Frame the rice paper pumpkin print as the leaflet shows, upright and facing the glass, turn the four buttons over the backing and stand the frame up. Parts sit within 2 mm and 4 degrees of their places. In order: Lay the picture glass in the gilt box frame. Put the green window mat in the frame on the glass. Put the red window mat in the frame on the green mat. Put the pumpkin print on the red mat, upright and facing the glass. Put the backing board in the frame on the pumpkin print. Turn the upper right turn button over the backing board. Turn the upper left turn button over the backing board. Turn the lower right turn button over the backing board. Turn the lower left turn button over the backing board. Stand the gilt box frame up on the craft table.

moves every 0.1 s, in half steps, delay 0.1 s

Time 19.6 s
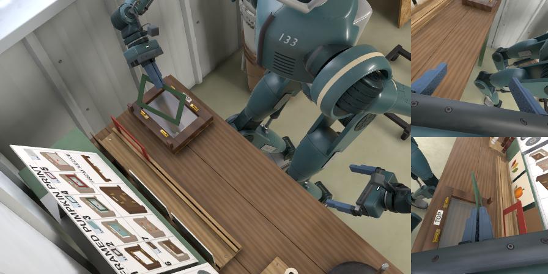C562 R445797447540555427458441431002e460772554 L560806369431555547561508579110e626791411

R512520512
hold
hold
hold
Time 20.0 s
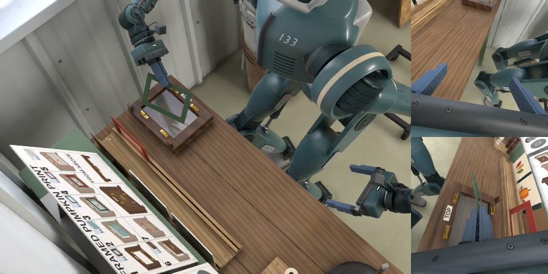C562 R447801450541555427460439432002e461771556 L560806369431555547561508579110e626791411

R500512500
R500522500
R502526499
R500524500
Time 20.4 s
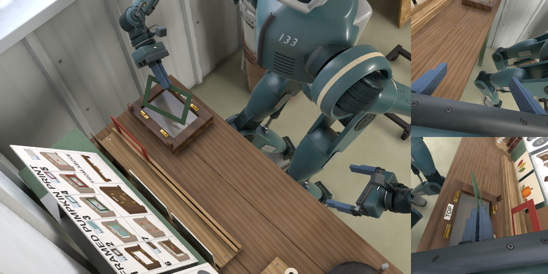C562 R447804450541555427460439432002e461772555 L560806369431555547561508579110e626791411

R499516498500502500500
R499508494500508500500
R499504487500518500500
R497502482500528500500
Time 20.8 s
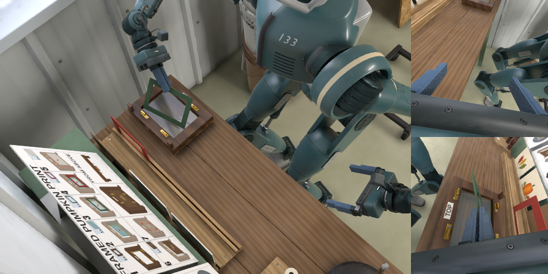C562 R447807449537555425457439434002e462773555 L560806369431555547561508579110e626791411

R495502478500530500500
R494506476499528498500
R494506481499520498500
R495506489
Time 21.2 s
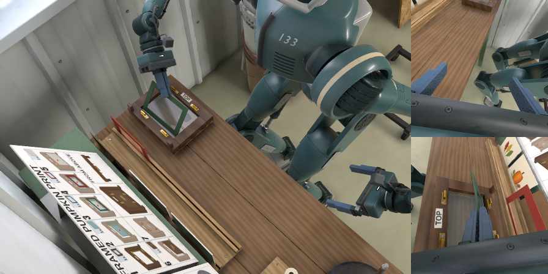C562 R446808444520555419443439445002e463772557 L560806369431555547561508579110e626791411

R495504493
R496502495500500500524
R497502497
hold
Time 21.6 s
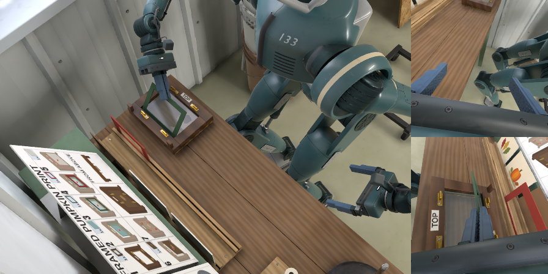C562 R445809443520555419443439445008e463773557 L560806369431555547561508579110e626791411

hold
hold
hold
R501502502
R508514508
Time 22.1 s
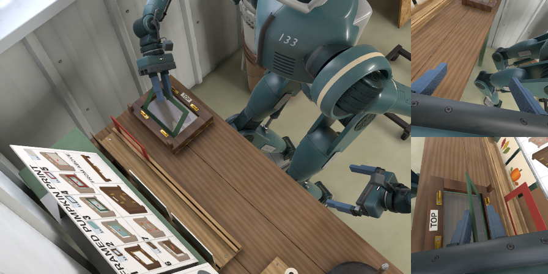C562 R445809443520555419443439445026e463773556 L560806369431555547561508579110e626791411

R514528512
R517538514
R515538515
R516524517507502495500
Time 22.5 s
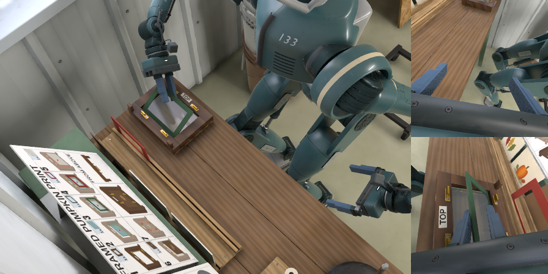C562 R448815445520554418443439445026e465773558 L560806369431555547561508579110e626791411

R519510518510502489500
R518504516510500489500
R514502513509498490500
R512498512508498492500
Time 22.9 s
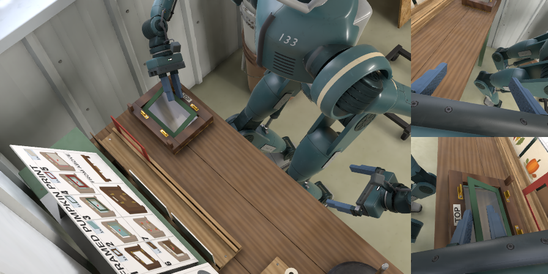C562 R452817449524558422438448441026e466770560 L560806369431555547561508579110e626791411

R511496510505500496500
R509498505
R503500501
hold
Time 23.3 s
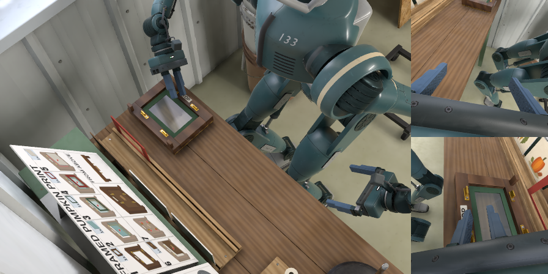C562 R453817451525560424437450440026e466769561 L560806369431555547561508579110e626791411

hold
R497480499
R494458496
R485440491503500497500
R475432487506500493500
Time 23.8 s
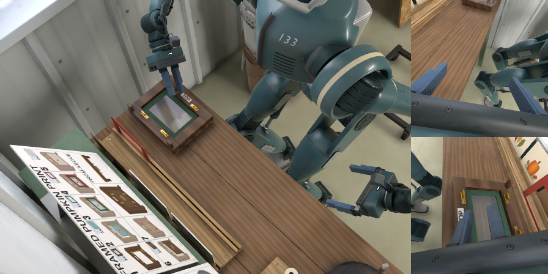C562 R452811450525560424437450440026e465767561 L560806369431555547561508579110e626791411

R456440478510500489500
R441456469516500482500
R430468463519500479500
R427472462521500478500
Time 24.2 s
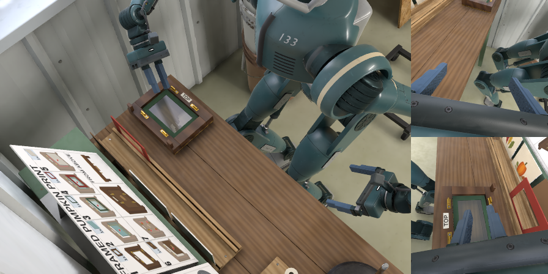C562 R439798444533565431431466436026e455774548 L560806369431555547561508579110e626791411

R427472462523500477500
R430472463521500478500
R443478470516500482500
R458486479512502488500
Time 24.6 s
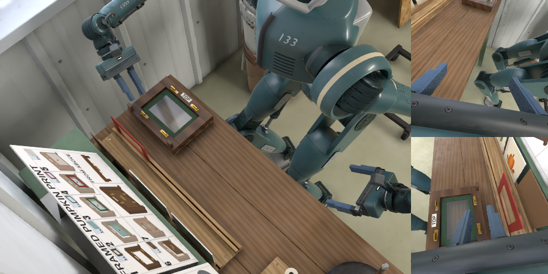C562 R425792436544568441428487432026e443774528 L560806369431555547561508579110e626791411

R478492490508502494500
hold
hold
R500502500
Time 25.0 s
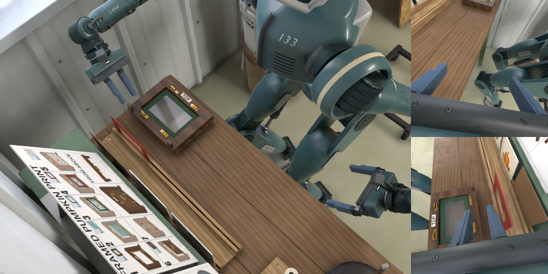C562 R422791435545569443427492432026e441773524 L560806369431555547561508579110e626791411

R499502498
R499502487
R497504473501500497500
R495508454504500494500
R493510444507500495500
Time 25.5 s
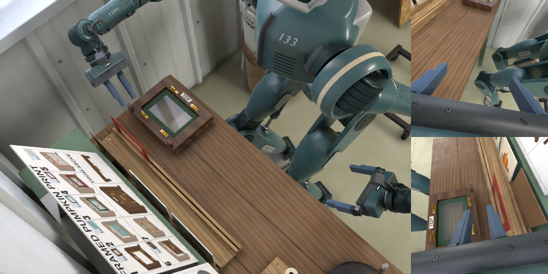C562 R421792431546569443427493432026e440774518 L560806369431555547561508579110e626791411

R492512442505500496500
R491516449505500496500
R488522462503500497500
R485528476503500497500
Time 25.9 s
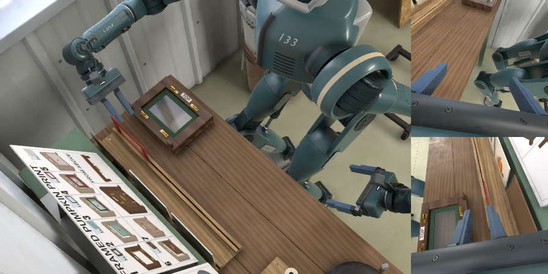C562 R420794420548569446427498432026e438773508 L560806369431555547561508579110e626791411

R488534488
R496536495
R499534498
R500528500
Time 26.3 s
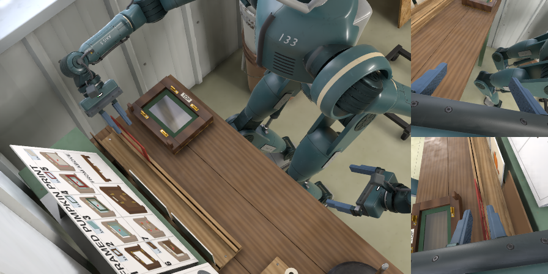C562 R418802417550569447427500432026e438775502 L560806369431555547561508579110e626791411

R498520501
R498512501
hold
hold
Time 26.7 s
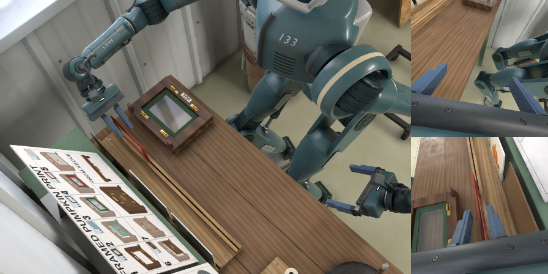C562 R417806417550569447427500432026e439776502 L560806369431555547561508579110e626791411

R500500500500500500474
hold
hold
hold
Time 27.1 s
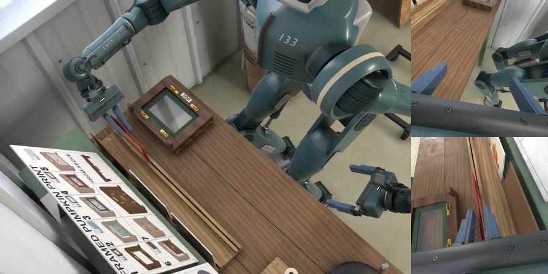C562 R417806417550569447427500432007e439776502 L560806369431555547561508579110e626791411

hold
hold
hold
hold
R503478501
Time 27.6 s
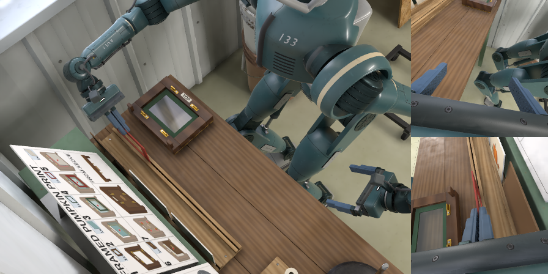C562 R417806417550569447427500432002e439776502 L560806369431555547561508579110e626791411

R503456503
R504434505499500503500
R508424509497498503500
R518438521492496506500
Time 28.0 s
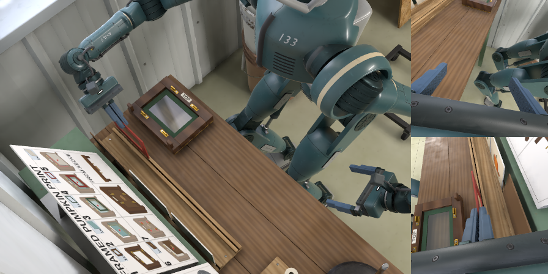C562 R419793418549569447427498432002e437772505 L560806369431555547561508579110e626791411

R526462530485492511500
R533486540480488515500
R538500547477488518500
R543506549476488519500
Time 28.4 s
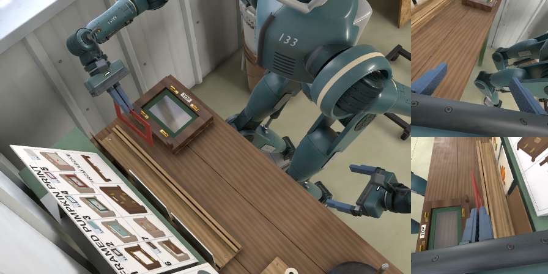C562 R426789426545567441433481428002e440774519 L560806369431555547561508579110e626791411

R544508551476486519500
R541508550476486519500
R541508550476486519500
R541508550476486519500
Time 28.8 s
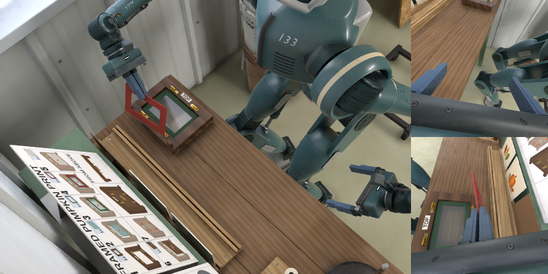C562 R434790435542562434444461427002e446777532 L560806369431555547561508579110e626791411

R543512549477486518500
R541526545480490515500
R538540542485492511500
R530540533490494507500
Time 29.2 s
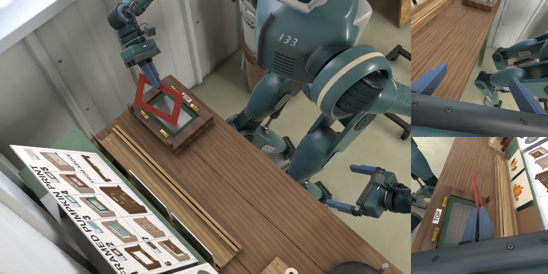C562 R444796447541556428457442431002e459776551 L560806369431555547561508579110e626791411

R520532522493496505500
R509518511
R504506505
hold
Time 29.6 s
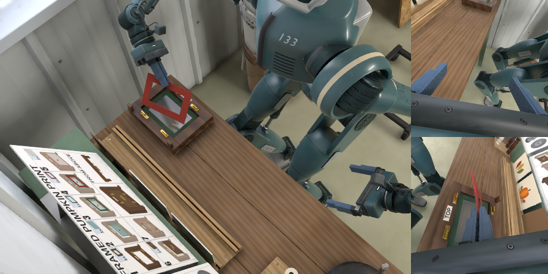C562 R447801450541555427460439432002e462775555 L560806369431555547561508579110e626791411

hold
R500512500
R500524500
R500526500
R499524498
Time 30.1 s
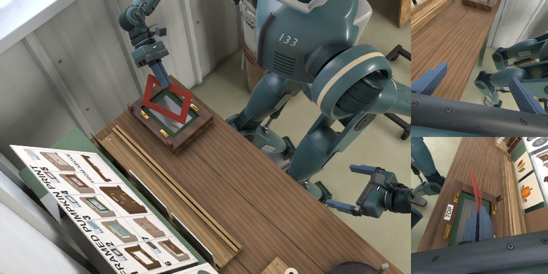C562 R447804450541555427460439432002e463776555 L560806369431555547561508579110e626791411

R499516498500502500500
R500508496500508500500
R499504487500518500500
R496502480500528500500
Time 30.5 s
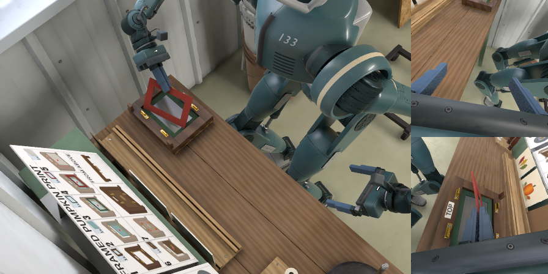C562 R447807449539555426458439433002e463776555 L560806369431555547561508579110e626791411

R494502476500530500500
R495502478500528500500
R495502483500520500500
R495504489
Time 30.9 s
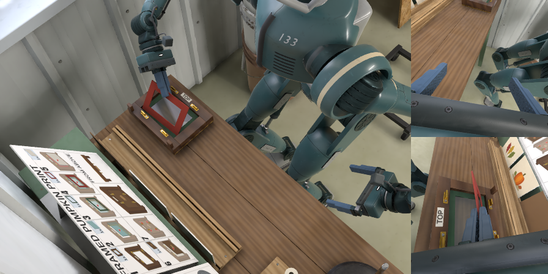C562 R446807444521555419444439444002e465775557 L560806369431555547561508579110e626791411

R494502492
R494502496500500500524
hold
hold
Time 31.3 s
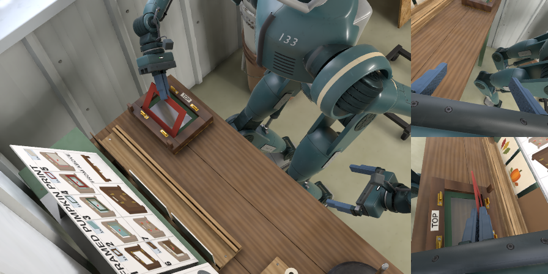C562 R445808443520555419443439445010e464776556 L560806369431555547561508579110e626791411

hold
hold
hold
R502502499
R508516508
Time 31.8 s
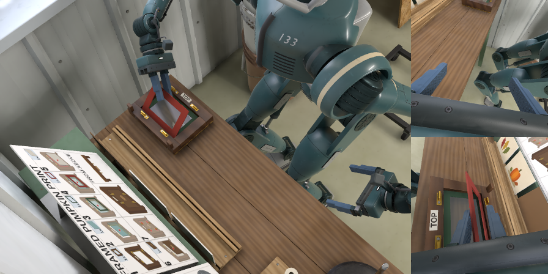C562 R445808443520555419443439445026e464776556 L560806369431555547561508579110e626791411

R514532513
R518540516
R517540514
R516528517504502494500
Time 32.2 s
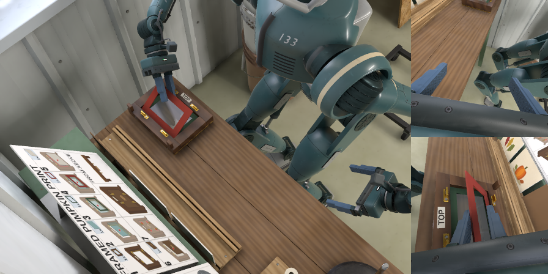C562 R447814445520555419443439445026e467776558 L560806369431555547561508579110e626791411

R519512518510500489500
R518502516512500488500
R514500513509500490500
R511498510506500493500
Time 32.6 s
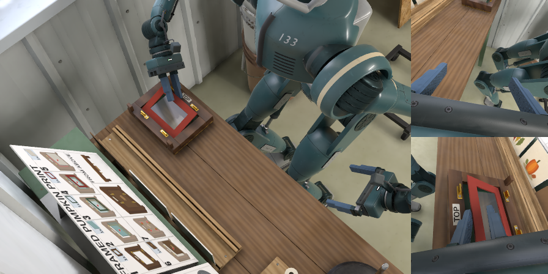C562 R451817449523559422439447442026e468773560 L560806369431555547561508579110e626791411

R510498509505500496500
R507498506503500497500
hold
hold
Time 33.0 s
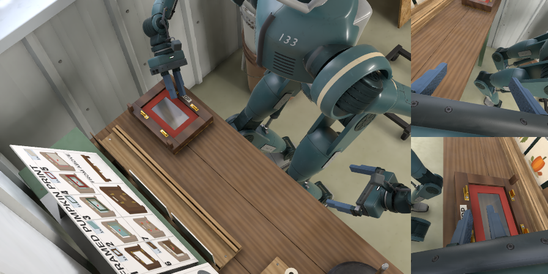C562 R453817451525560424437451440026e468771561 L560806369431555547561508579110e626791411

hold
R499478494500500500490
R498454486
R495438469504500500500
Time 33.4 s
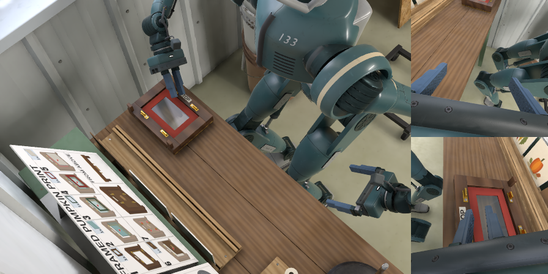C562 R453814450525560424437451440017e467771561 L560806369431555547561508579110e626791411

R495432452509502500500
R491446430515504500500
R489466413522506499500
R487478403526506500500
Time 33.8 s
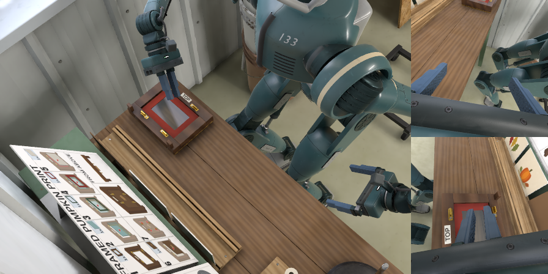C562 R451801435523568431435458437016e455779544 L560806369431555547561508579110e626791411

R488482401529506501500
R488482401529508501500
R488480401528508499500
R488480401528508499500
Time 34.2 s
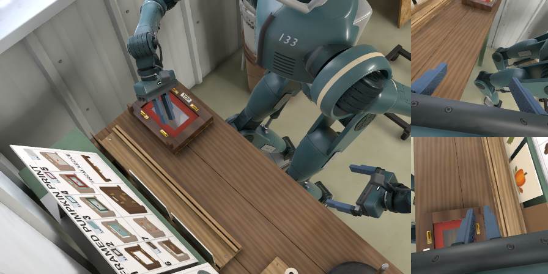C562 R448797414520582446432472433016e442781512 L560806369431555547561508579110e626791411

R488482401529508501500
R488482403529506501500
R490480406527506501500
R491484423520506500500
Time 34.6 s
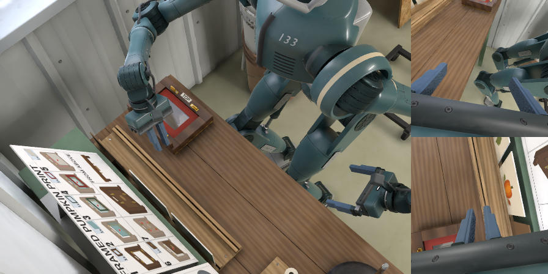C562 R445793392517592464428487432016e439770481 L560806369431555547561508579110e626791411

R493490444515504500500
R496494471
hold
hold
